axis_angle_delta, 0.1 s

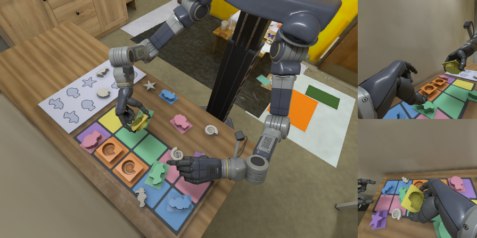R 595 -61 174, -11 74 -66, 96 -10 -28, 37, tips 15 11 124, 15 82 125, 6 45 63, -10 43 56, -22 42 51. L 615 139 178, 17 -78 -60, -75 29 -59, 46, tips 15 -5 124, 15 -89 125, 6 -43 75, -10 -40 67, -21 -39 60. Base. Camera 812 249 783, -45 -30 -84, -63 78 6

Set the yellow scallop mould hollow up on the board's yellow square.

right position: 0.2 -3.8 -1.7; rotation: -0.94 -0.26 0.21 9.5; gripper: 2.2; thumb: 0.0 1.3 -0.1; index: 0.1 -1.4 -0.1; middle: 0.0 0.0 0.0; ring: 0.0 0.0 0.0; little: 0.1 0.0 0.0
left position: 0.8 -1.0 -1.8; rotation: 0.85 0.38 0.37 9.4; gripper: 4.6; thumb: 0.0 0.0 0.0; index: 0.0 0.0 0.0; middle: 0.0 0.0 0.0; ring: 0.0 0.0 0.0; little: -0.1 0.0 0.0
